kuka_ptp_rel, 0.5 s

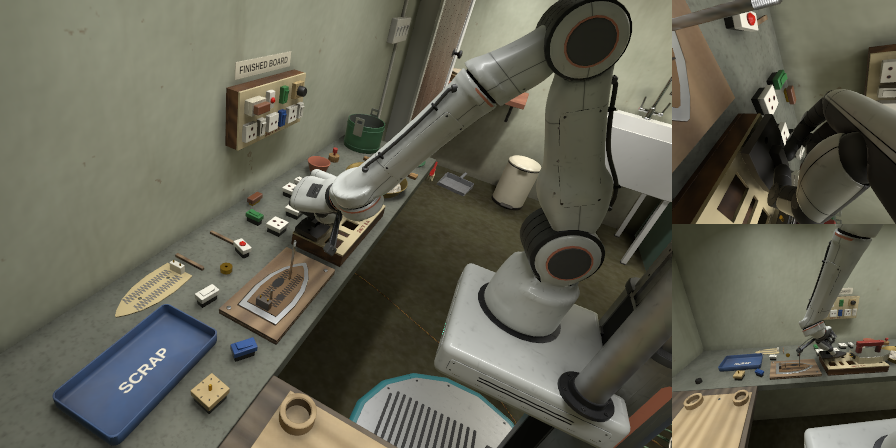R joints -14 16 132 -107 51 69, 559 -68 72, -3 -68 -74, 100 -5 0, 0, tips 25 53 155, 26 83 156, 9 64 89, -14 60 79, -31 59 72. Torso joints 487. Camera 256 733 642, 26 -79 -56, -89 -41 17

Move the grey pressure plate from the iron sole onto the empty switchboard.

PTP_REL {A1 0.08, A2 1.89, A3 -0.13, A4 -1.92, A5 0.15, A6 2.47}
SET_thumb({thumb_x -1.3, thumb_y -2.5, thumb_z 2.5})
SET_index({index_x -0.8, index_y 2.4, index_z 1.9})
